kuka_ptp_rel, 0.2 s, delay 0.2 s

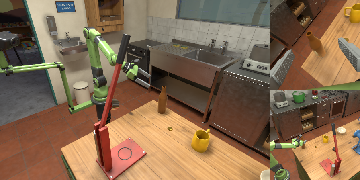R joints -4 -13 136 67 43 74, 326 161 259, 56 63 -54, 69 -71 -11, 104. Camera 920 -457 690, -65 56 -51, 65 76 1

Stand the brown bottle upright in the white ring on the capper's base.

PTP_REL {A1 -1.71, A2 4.12, A3 -1.93, A4 1.75, A5 0.56, A6 -5.54}
